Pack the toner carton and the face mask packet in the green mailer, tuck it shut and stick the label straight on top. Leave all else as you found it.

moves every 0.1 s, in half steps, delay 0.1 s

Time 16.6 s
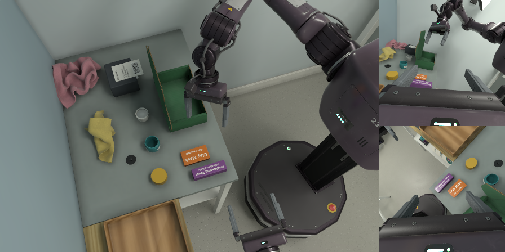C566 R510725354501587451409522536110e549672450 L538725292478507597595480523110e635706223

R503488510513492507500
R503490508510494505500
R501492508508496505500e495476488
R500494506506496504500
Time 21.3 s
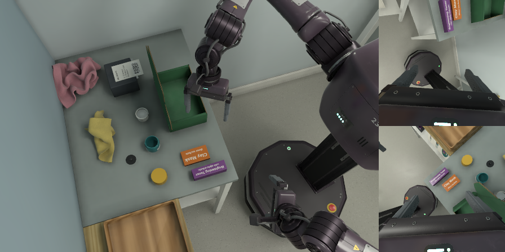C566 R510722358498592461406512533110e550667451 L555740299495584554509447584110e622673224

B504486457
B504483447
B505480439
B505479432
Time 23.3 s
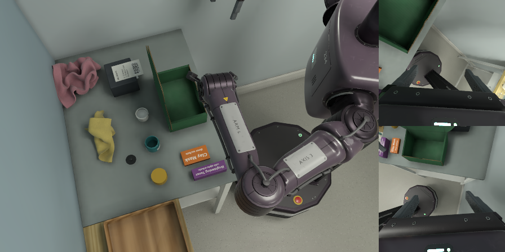C566 R528722463474592470446512583110e615667511 L527741388529584546559447561110e535673286

R488514495500500500460 L497508480494488504460
R471532490500500500460 L493520456489476509460
R457548485500502500460 L487530435485466511460
R447556482500502502460 L482538423481458513500
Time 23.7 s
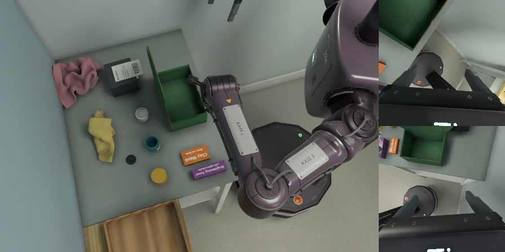C566 R523727462475592470446513583099e609665510 L526744383520588543553453571103e539674280

R443564482500502502460e437500489 L482540419479454516460
R441566484500502502460 L484540417477454518472
R441564484500502502469 L484540417477454518500
R443562484 L484538415477454516500
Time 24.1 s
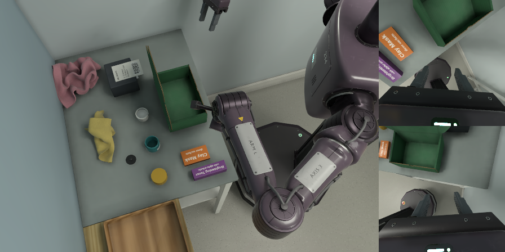C566 R510741459474592470447513584041e595665507 L522753365495595531529471591054e546676272

R455550487 L484538415477454516500e515502485
R467534490 L484538415477454516500
R484516495500502502500 L486536415477454516500
L488534417477456516500
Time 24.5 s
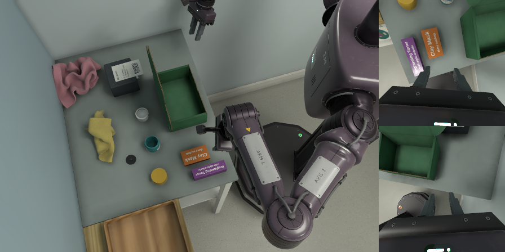C566 R501751456474592470448512584032e587667504 L517761346477597510496489599054e549678269

L491526432481464513500
R502498500500500500500 L495520452487474511500e485496513
L498510474492486507500e489488511
L499502492e491496509
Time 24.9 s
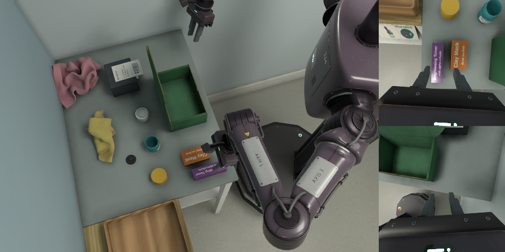C566 R501751456474592471448512585032e587666504 L515767333468594492473499596054e548677270

hold
hold
hold
hold
L504516494500500498500
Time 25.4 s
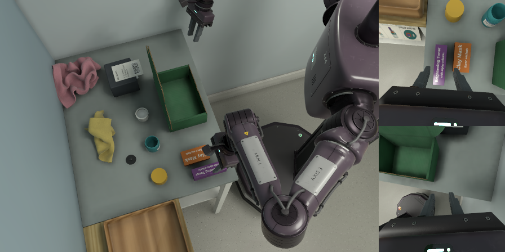C566 R501752456474592471448512585032e587666504 L515767333467594491472500596054e548677271

L503534488
L497546488
L491546493
L494538494
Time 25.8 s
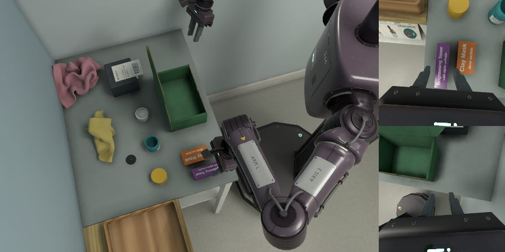C566 R501752456474592471448512585032e587666504 L515775331469594490472500596054e548681270

L496530498
L498524500
L500518498
L500508498
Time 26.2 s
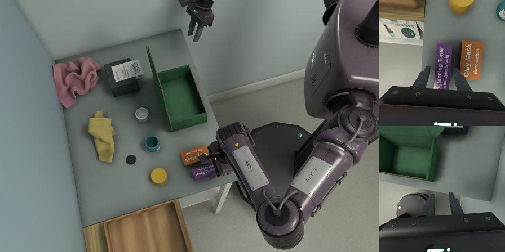C566 R501752456474592471448512585032e587666504 L513782330469594490472500596054e547684271

hold
L502500500
hold
hold
hold
L502498500500500500474
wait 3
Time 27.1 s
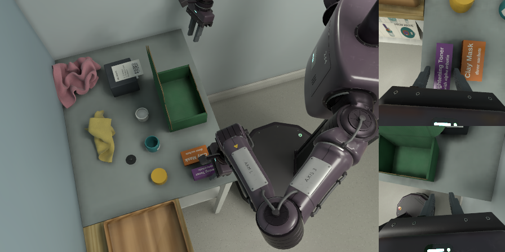C566 R501752456474592471448512585032e587666504 L513783330468594491472500596054e547684271

hold
hold
hold
hold
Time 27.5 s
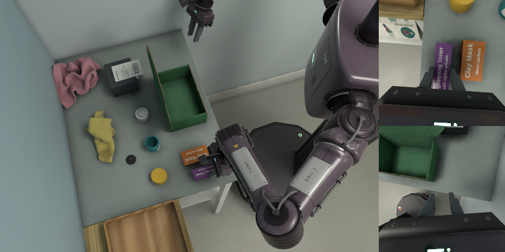C566 R501752456474592471448512585032e587666504 L513783330468594491472500596035e547684271

L502486500
L502464500500500500490
L497442512e493472509
R504498500 L492430533
L486434555e452456554
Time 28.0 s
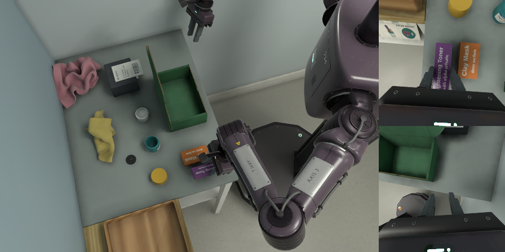C566 R501752456474592471448512585032e587667504 L513774332468594491472500596035e546679272

L481444576e438438581
L476452586e439426599
L474458590e451432600
L474464590e461454597
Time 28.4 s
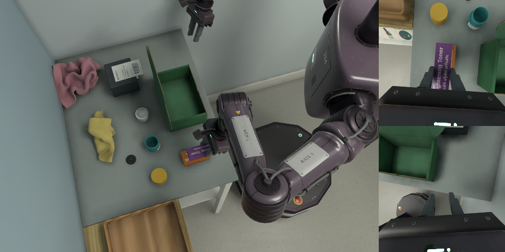C566 R501752456474592471448512585032e587667504 L508762349469594490472501596035e533664292

L472472590e469462599
L470484590e475472600
L469492593
L467498595
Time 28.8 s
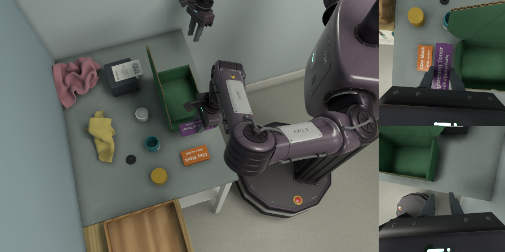C566 R501752456474592471448512585032e587667504 L501757369469594490472501596035e528659313

L467502593
L467502591
L467502591
L467500593
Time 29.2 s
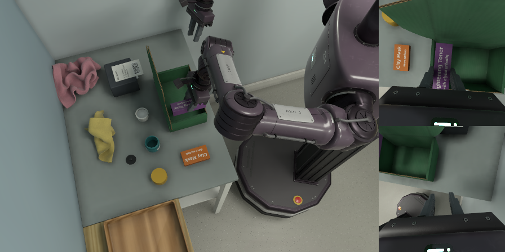C566 R501752456474592471448512585032e587667504 L493758390469595490472501596035e525662334

L467502591e513518597
L470502580
L478500562
L487498537
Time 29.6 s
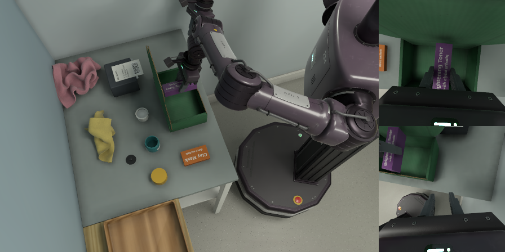C566 R501752457474592470448512585032e587667504 L486759410469595490472501596035e529666352

hold
hold
hold
L502498498
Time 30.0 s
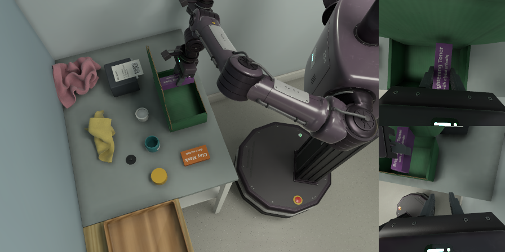C566 R501752456474592471448512585032e587667504 L485759413469594491472500596035e529667354

L500510498
L500532494
L497554492
L500568494
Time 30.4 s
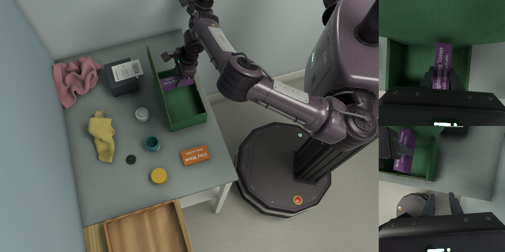C566 R501752457474592470448512585032e587667504 L484764413469594490472501596035e529671355

L502568496
L504558498
L504544498
L502530498
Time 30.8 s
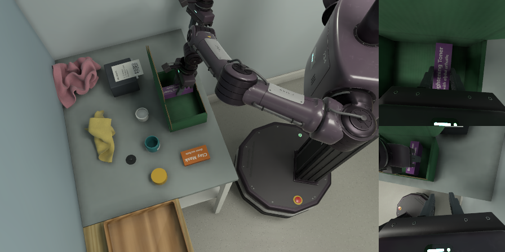C566 R501752456474592470448512585032e587667504 L484778412469594490472501596035e529679357

L502518496
hold
hold
hold
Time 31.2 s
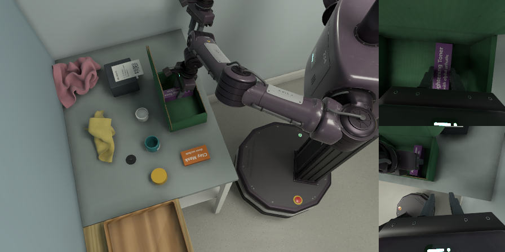C566 R501752456474592470448512585032e587667504 L484782412468594491472500596035e529681357

L502500498500500500537
hold
hold
hold
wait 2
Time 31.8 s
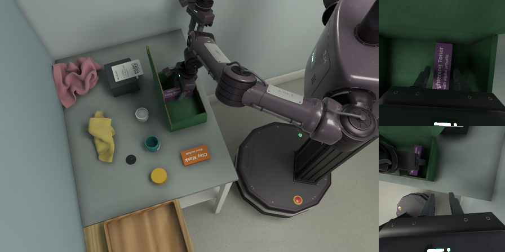C566 R501752456474592470448512585032e587667504 L484782412469594491472500596068e529681357

hold
hold
L504486498
L510464499
L516440499
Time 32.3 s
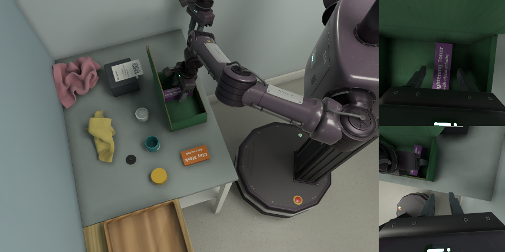C566 R501752456474592470448512585032e587667504 L485779412468594491472500596072e528679356

L520420497e501446488
L524424476
L528440444
L528462420
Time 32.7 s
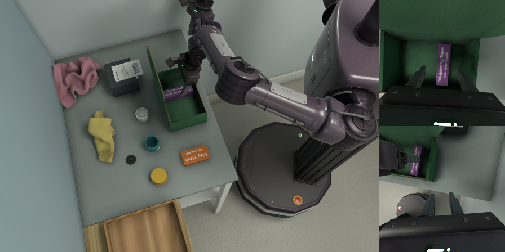C566 R501752457474592470448512585032e587666504 L489765409468594491472500596072e527667348

L525478406
L525488402500500500500
L525488404
L525492404498500500500
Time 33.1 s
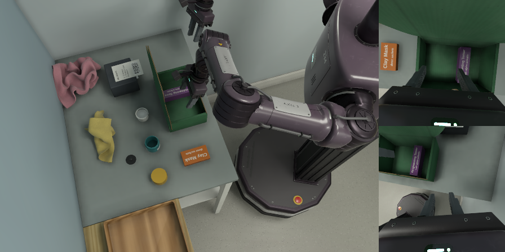C566 R501752456474592470448512585032e587666504 L494760389468594491473500596072e525662327

L525496402e510486419
L525504402e514490419
L523514404500500502500
L521528408
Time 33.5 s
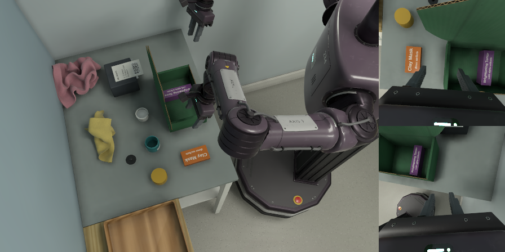C566 R501752456474592470448512585032e587666504 L499760368467594491473500596072e528660308

L518542414
L515546427498500500500
L512538445
L510524467
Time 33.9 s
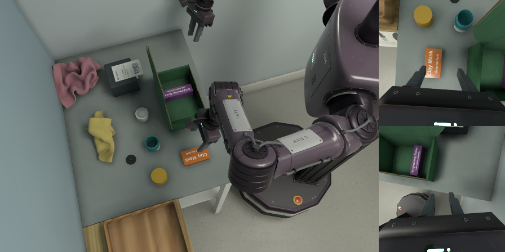C566 R501752456474592471448512585032e587666504 L503769351467594490473500596072e532665294

L507510485
L502500496500500502500
hold
hold
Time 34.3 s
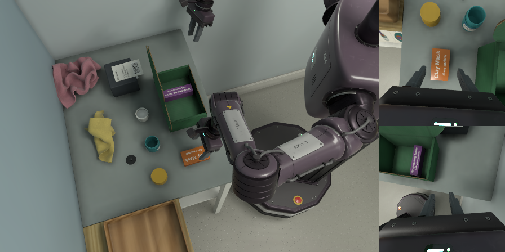C566 R501752456474592471448512585032e587666504 L503771348466593490473500596072e532666293

L500516494e498518496
L497534490500498500500e495538492
L493544488e495546492
L489546491
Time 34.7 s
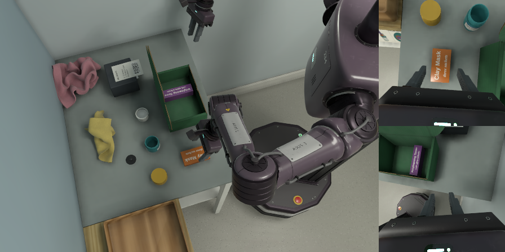C566 R501752456474592471448512585032e587667504 L503776347466594490472500596072e532673291

L494540494
L496528498
L498522498
L498518498e500522498
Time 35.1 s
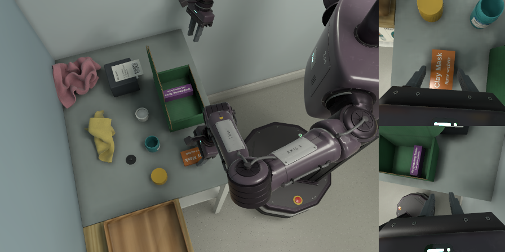C566 R501752456474592471448512585032e587667504 L501784346466594490472501596072e531677292

L500510498
hold
hold
hold
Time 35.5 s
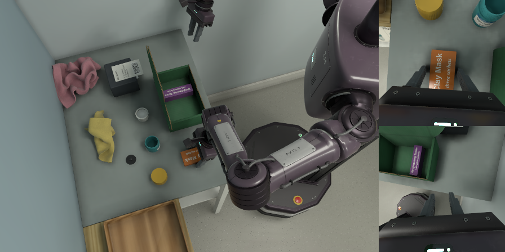C566 R501752456474592471448512585032e587667504 L500786346466594490472500596072e531679292

L502498500500500502475
hold
hold
hold
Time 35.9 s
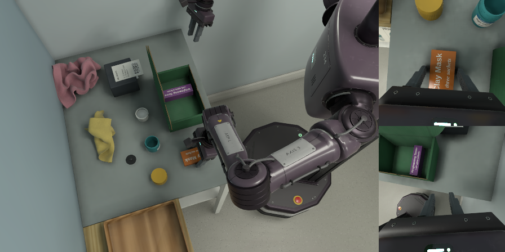C566 R501752456474592471448512585032e587667504 L500786346465593490472500596061e531679292

hold
hold
L502486500
L502462500
L503438508500500500490
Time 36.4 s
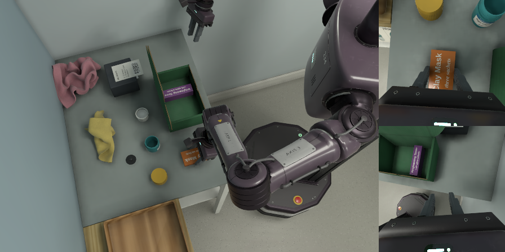C566 R501752456474592471448512585032e587667504 L500784346465593490472500596054e532677291

L506422522
L505418540
L502426560e482456551
L494444579e476446580
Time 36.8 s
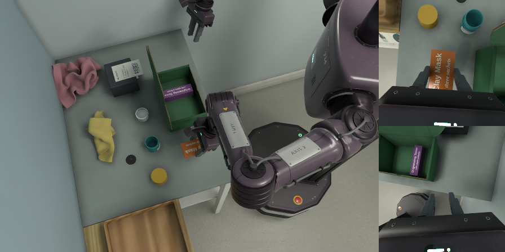C566 R501751456474592471448512585032e587667504 L501768352465593490472500596054e530669296

L483464592e473460598
L475482596e475488598
L471496596e479508596
L467502595e485514595
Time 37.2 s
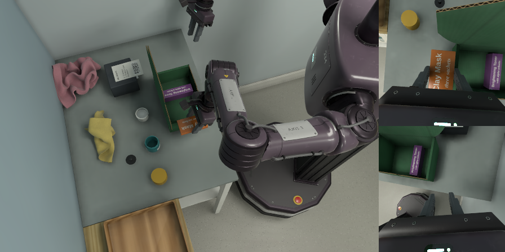C566 R501752457474592471448512585032e587667504 L496761373466593489472501596054e525664317

L467502593e493512591
L470502584
L477502566
L487500539
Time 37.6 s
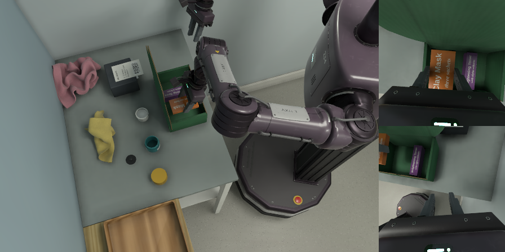C566 R501752457474592470448512585032e587667504 L489762392466593489472501596054e524667335

L495498514
L500498500
hold
hold
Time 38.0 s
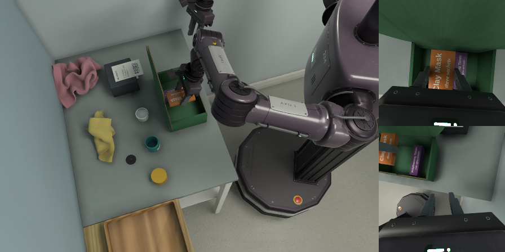C566 R501752456474592471448512585032e587667504 L488762396466593490472500596054e525668337

hold
L500522496
L499546492
L499564492
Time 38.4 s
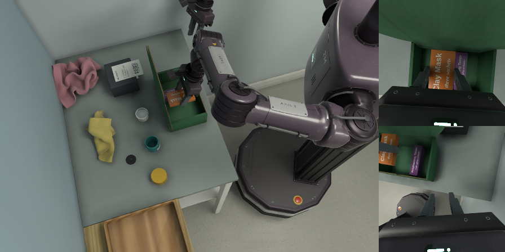C566 R501752457474592470448512585032e587667504 L488766396466593490472500596054e524671338

L500570496
L502564498
L502552498
L502538498
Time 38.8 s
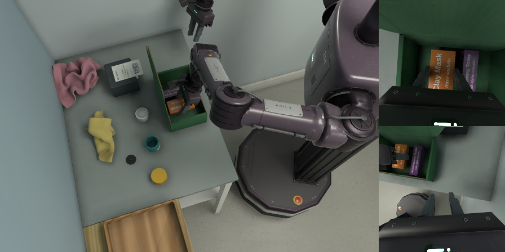C566 R501752456474592470448512585032e587667504 L487780395466593489472500596054e524679340

L504526498
L502512498
hold
hold
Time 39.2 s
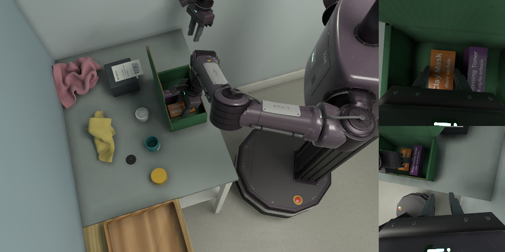C566 R501752456474592470448512585032e587667504 L487785395465593490472500596054e524682341

hold
L502498498500500500511
hold
hold
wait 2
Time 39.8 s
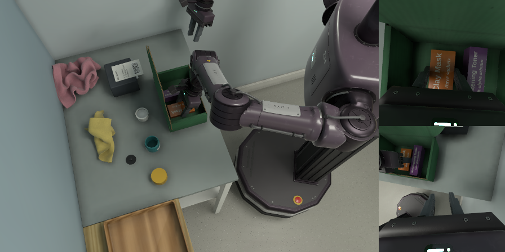C566 R501752456474592470448512585032e587667504 L487785395466593490472500596065e524682341

hold
R502498496 L502494498
R503500484500502502500 L506472500
R504502468 L512446501e502464496
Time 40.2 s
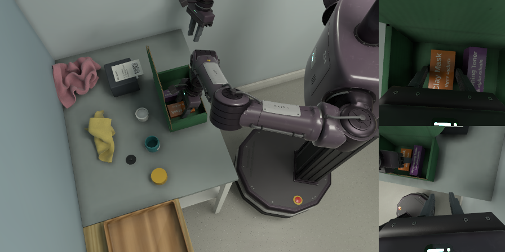C566 R501752455473592470449512585032e587667504 L488783396465593490472500596065e524680340

R505504454502504504500 L516422503
R506506439502506504500 L520412499502500502500
R505506431500508506500 L525420480515500509500
R503506428500508506500 L527436460531500518500
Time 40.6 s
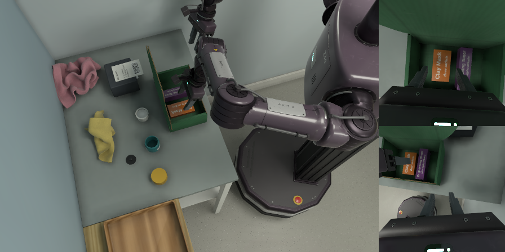C566 R502753444469591472452510587032e583667502 L492766395462592494472495596065e524669333

R505508427502506506500e462498477 L528458446542500525500
R505508427502506506500e460494473 L530474440548500527500
R505508431500506506500 L528482438550498522500
R503508434500506506500 L523480434549494516500e572524330
